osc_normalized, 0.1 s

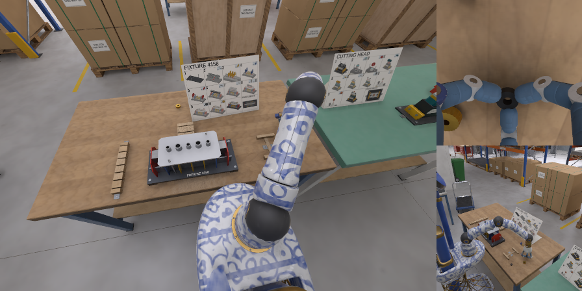R 519 -344 11, -1 0 -100, 91 -42 -1, 16, tips 0 -18 132, 13 7 132, -14 8 132. Base. Camera 10 138 714, 54 -10 -83, -18 -98 0

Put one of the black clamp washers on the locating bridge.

[-0.004, 0.018, 0.074, 0.000, 0.000, 0.000, 0.98, 0.000, 0.000, 0.000, 0.000, 0.000, 0.000, 0.000, 0.000, 0.000, 0.000, 0.000, 0.000]
